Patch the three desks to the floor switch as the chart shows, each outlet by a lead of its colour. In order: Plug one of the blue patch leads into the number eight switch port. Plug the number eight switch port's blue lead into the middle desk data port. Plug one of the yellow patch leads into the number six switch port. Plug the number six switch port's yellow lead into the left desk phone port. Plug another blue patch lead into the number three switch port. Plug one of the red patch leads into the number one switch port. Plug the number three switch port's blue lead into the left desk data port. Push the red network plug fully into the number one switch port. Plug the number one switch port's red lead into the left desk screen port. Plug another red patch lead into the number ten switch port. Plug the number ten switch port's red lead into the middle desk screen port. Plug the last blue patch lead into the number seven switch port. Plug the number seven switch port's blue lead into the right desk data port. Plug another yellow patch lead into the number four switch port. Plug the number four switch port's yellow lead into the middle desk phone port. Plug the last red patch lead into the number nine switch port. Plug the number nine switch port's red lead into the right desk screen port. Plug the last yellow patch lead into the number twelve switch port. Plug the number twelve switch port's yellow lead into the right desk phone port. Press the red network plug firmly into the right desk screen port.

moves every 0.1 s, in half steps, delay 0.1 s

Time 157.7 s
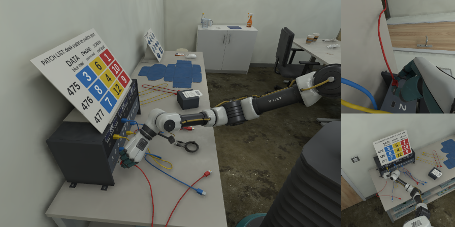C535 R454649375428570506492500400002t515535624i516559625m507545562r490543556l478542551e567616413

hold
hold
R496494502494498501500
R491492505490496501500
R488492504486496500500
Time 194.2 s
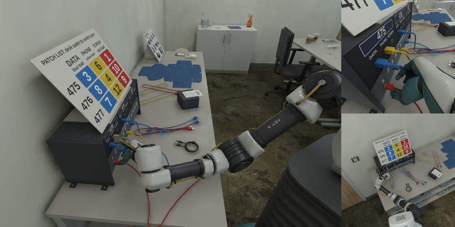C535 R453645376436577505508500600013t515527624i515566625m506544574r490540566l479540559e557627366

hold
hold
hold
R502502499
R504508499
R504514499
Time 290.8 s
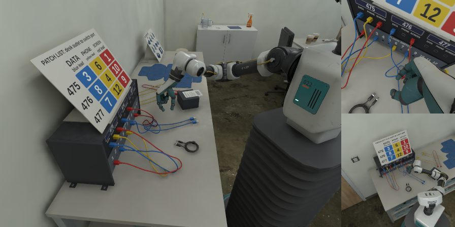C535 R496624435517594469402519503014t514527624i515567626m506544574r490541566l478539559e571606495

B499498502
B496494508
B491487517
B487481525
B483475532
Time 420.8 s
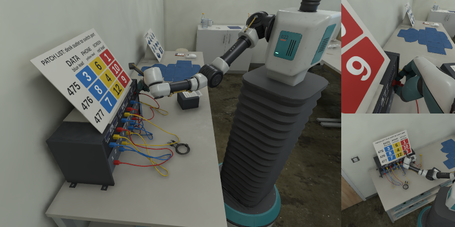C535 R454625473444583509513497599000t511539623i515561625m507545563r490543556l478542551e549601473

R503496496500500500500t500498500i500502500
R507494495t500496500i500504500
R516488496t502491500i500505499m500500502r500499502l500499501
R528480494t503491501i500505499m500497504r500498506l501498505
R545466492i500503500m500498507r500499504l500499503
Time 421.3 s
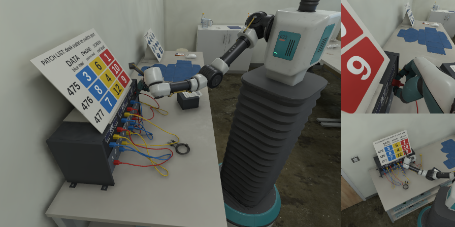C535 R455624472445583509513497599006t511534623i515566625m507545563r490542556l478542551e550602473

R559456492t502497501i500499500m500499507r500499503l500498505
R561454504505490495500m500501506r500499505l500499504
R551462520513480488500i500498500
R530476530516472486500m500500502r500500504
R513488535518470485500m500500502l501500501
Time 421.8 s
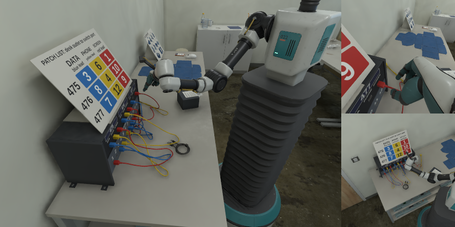C535 R467615472447584509506493600013t514527624i515567625m507543572r490540564l478539558e557609475

R501500536518468484500
R495504535518470484500
R490504534518470485500
R488506534521470487500
R486508534520468485500
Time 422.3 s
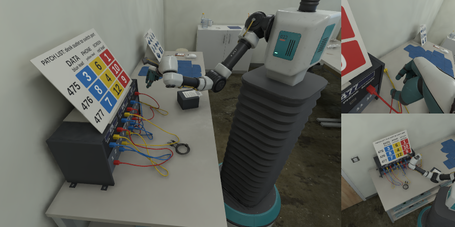C535 R467616482457590509477479595013t514527624i515567625m507543574r490540566l479539559e558614485

R486510532518468485500
R484510530519470487500
R484512528521470487500
R482512529521468487500
R482512529521468487500
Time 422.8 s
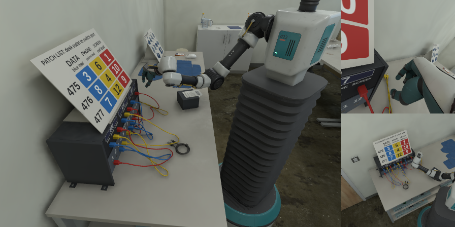C535 R463620490465593515449468580013t514527624i515567625m507543574r490540566l479539559e558616497

R482512529521470487500
R481512527519470487500
R481512525519468487500
R481512523521468489500
R481514523521468489500
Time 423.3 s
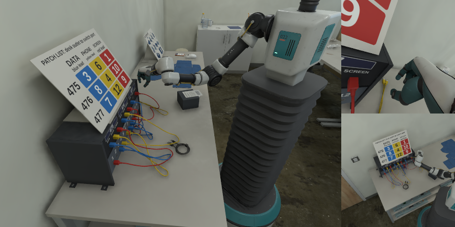C535 R458624498471593522425464556013t514527624i515567625m507543574r490540566l479539559e558615507

R483514522521470489500
R483512522521470489500
R483514520521468489500
R483514520521468489500
R484516520521470489500
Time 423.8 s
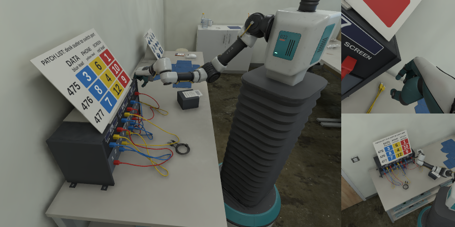C535 R452628504473591532410465526013t514527624i515567625m507543574r490540566l479539559e557614516

R484516520521470491500
R484516520521468491500
R485516522523468491500
R487516522523468491500
R488516520521470491500
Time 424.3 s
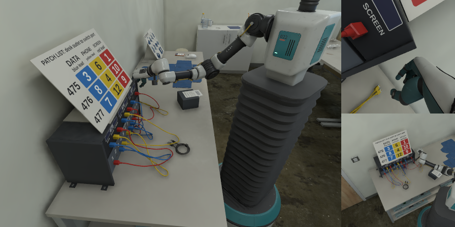C535 R447633510471586542404472493013t514527624i515567625m507543574r490540566l479539559e557612523

R488516520521470491500
R490514515517474494500
R494512513514478496500
R497506508510484497500
R499502506508490497500
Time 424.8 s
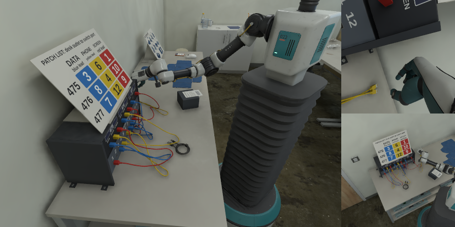C535 R444638515466581548408481466013t514527624i515567625m507543574r490540566l479539559e557610528

hold
hold
hold
B498498501
B494494505
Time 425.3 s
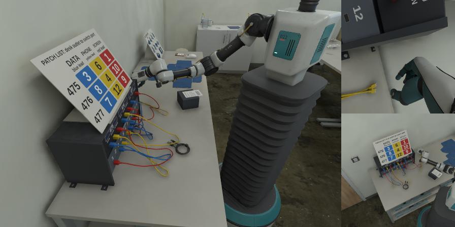C535 R443638516465580549409484461013t514527624i515567625m507543574r490540566l479539559e557610529

B488489510
B482483515
B477477519
B474474521
B473473523
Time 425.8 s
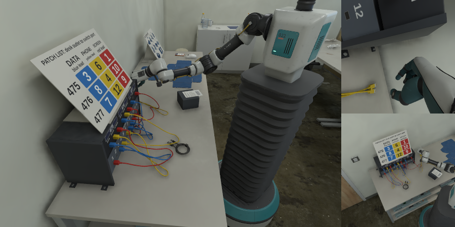C535 R443638517463579548411484458013t514527624i515567625m507543574r490540566l479539559e556609536

B472472524
B473473523
B477477520
B481481517
B485485512
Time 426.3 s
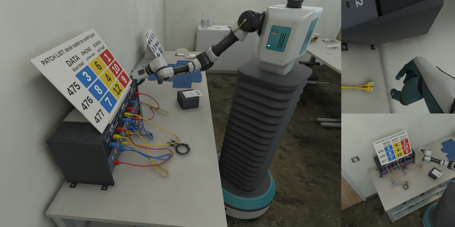C535 R441638522459580544415484450013t514527624i515567625m507543574r490540566l479539559e552610549

B491491507
hold
hold
hold
hold
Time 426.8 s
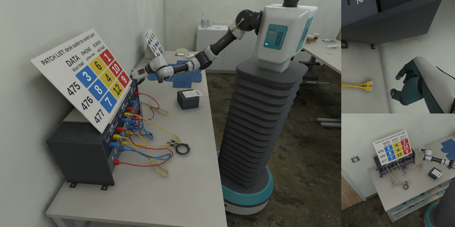C535 R441638523458580543416484448013t514527624i515567625m507543574r490540566l479539559e551610552

hold
hold
hold
hold
hold
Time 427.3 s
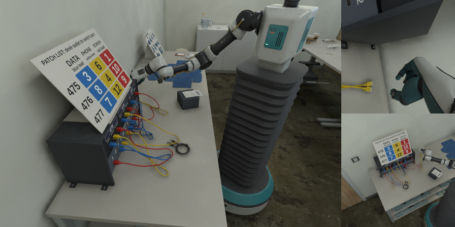C535 R440638523458580543416484448013t514527624i515567625m507543574r490540566l479539559e551610552

hold
R500502504506494500500
R496508510510486498500
R494516516516478498500
R494522518520472498500
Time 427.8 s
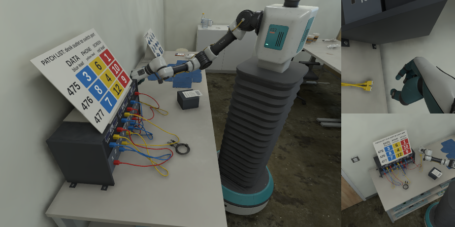C535 R440639523456578544418486444013t514527624i515567625m507543574r490540566l479539559e551609553

R494532520522470498500
R494538520522472500500
R496548516516478500500
R498554510510486500500
R500544502
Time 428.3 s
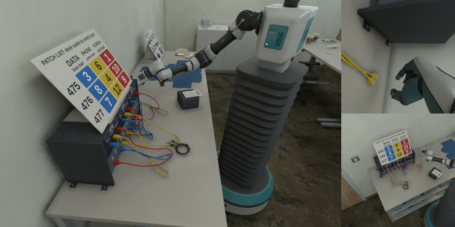C535 R437649528446571546434498425013t514527624i515567625m507543574r490540566l479539559e552609556

R502530498502498500500
R504512498
R504502498
hold
hold
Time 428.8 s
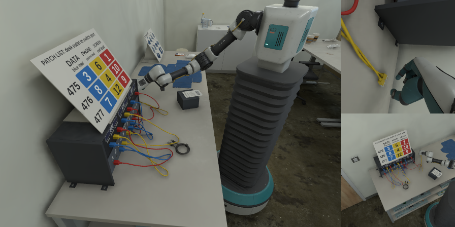C535 R437656529445570546436500423013t514527624i515567625m507543574r490540566l479539559e552611553

R502508508
R504520518
R504530520
R502530518
R502524510
R502514504
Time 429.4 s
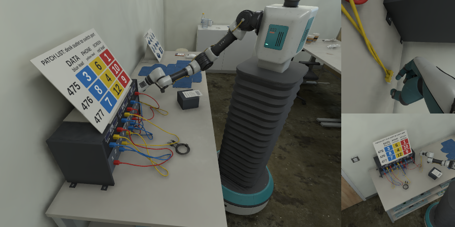C535 R437662532445570546436500423013t514527624i515567625m507543574r490540566l479539559e553611552

R502508500
R504504500
R508502502
R510502506
R516500510
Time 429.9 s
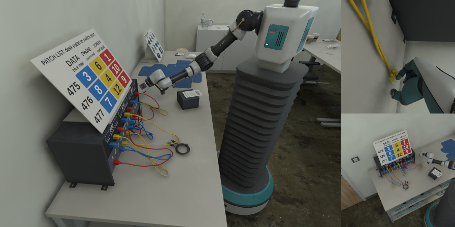C535 R437665533445569546436500423013t514527624i515567625m507543574r490540566l479539559e553612551

R520500514
R524500515
R522500514i501497500
R516496508
R508488502
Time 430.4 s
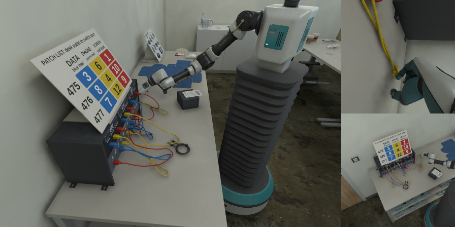C535 R441665536445570546436500423013t514527624i515567625m507543574r490540566l479539559e556612557

R500476490i499500500
R498474484
R495474476i500501500
R496482478
R498488484t501500500
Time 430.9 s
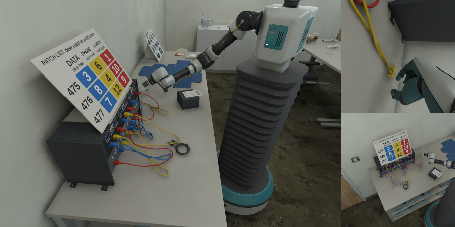C535 R441661534445570546436500423013t514527624i515566625m507543574r490540566l479539559e556612558

R500494494
hold
R502496500
hold
R494500502
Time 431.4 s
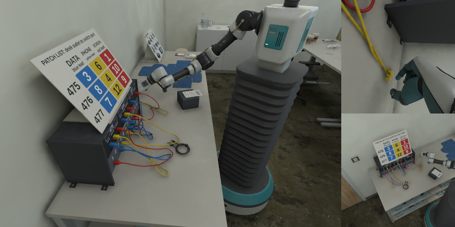C535 R440660532445570546436500423013t515527624i515567625m507543574r490540566l479539559e555612556

R478510506
R472516505
R478518502
R490514498
R498510498
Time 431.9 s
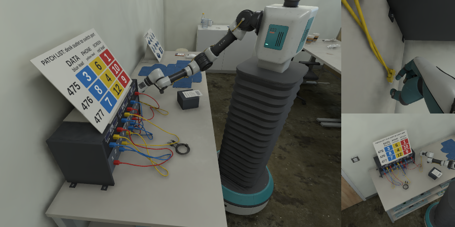C535 R435664533445570546436500423013t515527624i515567625m507543574r490540566l479539559e551611550

R502506500
R504502500
hold
Ri500501500
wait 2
R504504500
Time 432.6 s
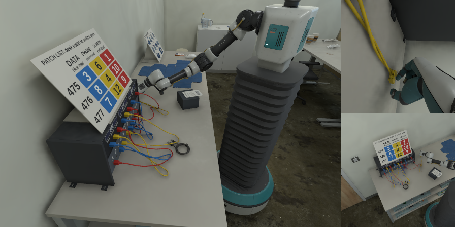C535 R435665533445569546436500423013t515527624i515566625m507543574r490540566l479539559e551611548

R506506500
R508506502
R510506504
R516506510i500501501
R522506514
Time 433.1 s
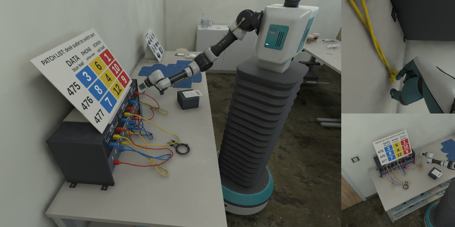C535 R436665533444569546436499423013t515527624i515567625m507543574r490540566l479539559e551611548

R526504517
R524500515i501498499
R516486508
R510480500
R506474486
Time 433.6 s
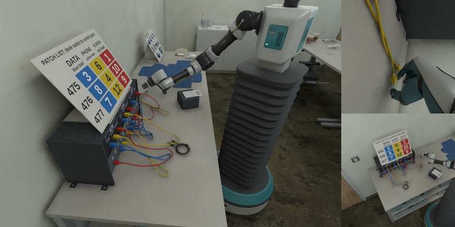C535 R440666536445570546436500423013t515527624i515567625m507543574r490540566l479539559e555612556

R505476474
R504482478
hold
R502496498
hold
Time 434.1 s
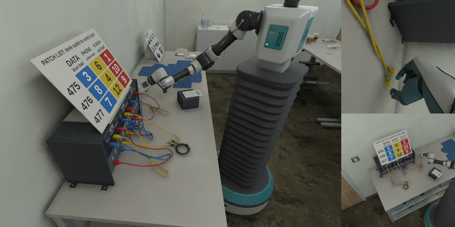C535 R441662533445570546436500423013t515527624i516567625m507543574r490540566l479539559e555612556

hold
R498502500500502500500t500501500i500499500
R496508500500504500500t500506499i500494499m500500499r500500499l500500499
R494512500500506500500t500501500i500499500m499500500r499500500l500500501
R496512500500506500500t501507498i501493498m500500498r500500499l500500499
R498512498t500501500i500499500m500500501r500500501l500500501
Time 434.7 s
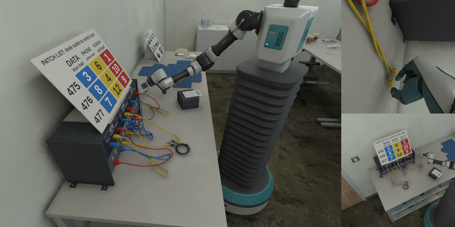C535 R439664533446570548434500425008t515530624i516564625m507543574r490540565l479539559e554612553

R502514500t500505499i500495499m500500498r500500498l500500498
R502508500t499500502i499500502m500500501r500500501l500500501
R502502500
Rt500501500i500500499r500500501
Rt501512496i502489496m500501498r500500498l500500498
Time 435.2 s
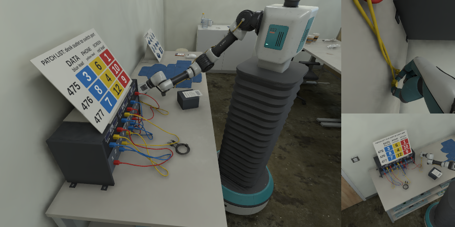C535 R439667533447570548433500426004t515533625i515561626m507543573r490540566l479539559e554613550

Rt502519494i503483494m500500497r500500497l501500497
Rm500500497r500500497
Rm500500497r500500497l501501497
Rt501511497i501490497m500500497r500500497
R502492500t501509497i501491497m500500497r500500497l500500498
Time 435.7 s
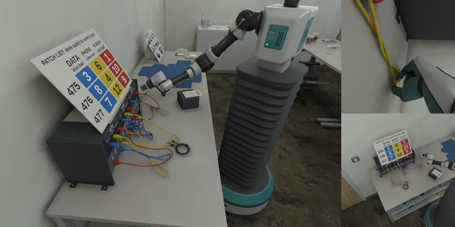C535 R439668533447570548433500426001t515535624i516559625m507544570r490540562l479540556e554613550

R502484500t501510497m500500497r500500497l500500498
R502464500i502490497m500500497l500500498
R506446496m500500497r500501497l500501498
R524432483500490502500
R549428465502480504500m500501497l500501498
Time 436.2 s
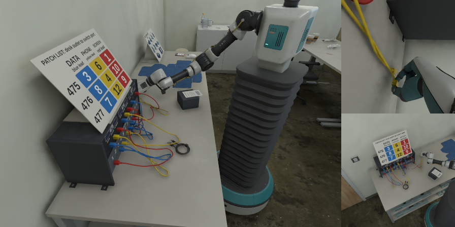C535 R439662533447570548433500426001t515535624i516559625m507544566r490540558l479540553e554612554

R569436447504470506500t502512496i501489496r499501499
R577450436504466506500t502514495i501486495l500501499
R578466426504462508500t502516494i502484494r500502499
R574476418506462508500t503519493i503482493
R572488411504460506500t503521492i504480492
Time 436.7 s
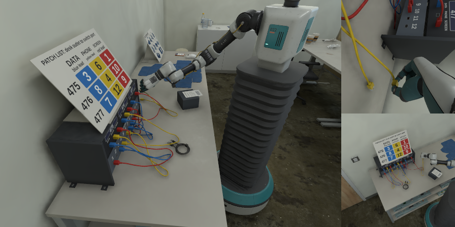C535 R454648519433565535453499411001t515535624i516559625m507545563r490542556l478542551e562610570

R566496409502462504500t503523491i504478491
R554504405500466502500
R540508397500468500500t504522491i501478490
R516508394500476500500t506520492i500480491
R496508394500482500500t507522491i500478490
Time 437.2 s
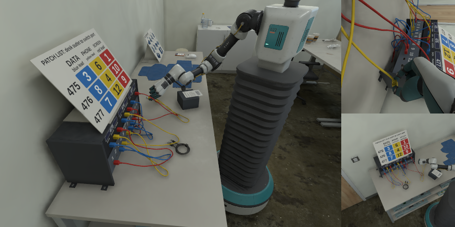C535 R469647495423562513483500401000t512536624i520558625m507545563r490543556l478542551e570618562

R478506410t508519493i501481492
R471506431500494498500t507521492i501479491
R471502461t504523491i500478490
R474498483t503520492i502481492
R484496496t501513496i502487496
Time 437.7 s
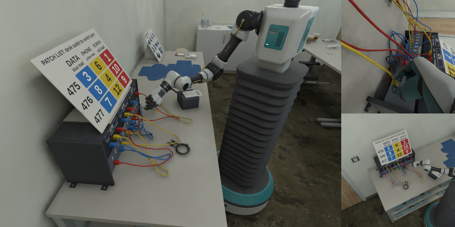C535 R464650474422563506492500400001t515536624i516558625m507545563r490543556l478542551e567623540

Rt502512496i502489496
Rt502515495i501486495
Rt503518494i503483494
Rt503520493i503481493
R496496502496500500500t502513496i502488496
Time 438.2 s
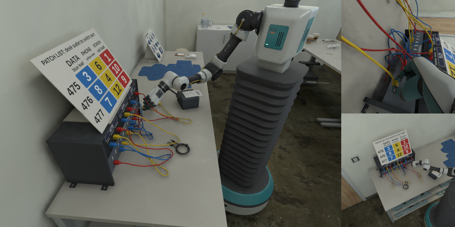C535 R462650474422562506492500400001t514535624i516559625m507545563r490543556l478542551e566622538

R484498504492498500500t502509497i501491497
R478498506488498500500t502511497i502490497
R482498504488496500500i502489496
R490496500490496500500t502513496i502487496
R490496498t503514495i502486495
